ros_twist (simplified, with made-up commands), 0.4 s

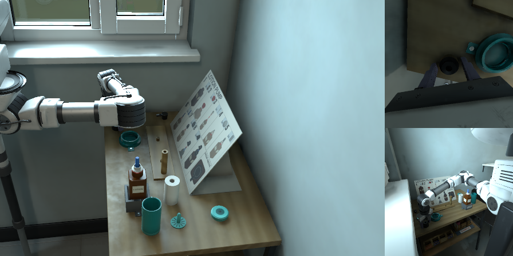R 535 333 22, 11 7 -99, 55 -84 0, 57. Base. Camera 630 -1057 1034, 13 80 -59, 99 -10 8

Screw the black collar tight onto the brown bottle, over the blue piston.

twist: {linear: {x: 0.000, y: -0.001, z: -0.001}, angular: {x: 0.00, y: 0.00, z: 0.00}}
gripper: {position: 0.037}
cmd_vel: {linear: {x: 0.000, y: 0.000}, angular: {z: 0.000}}
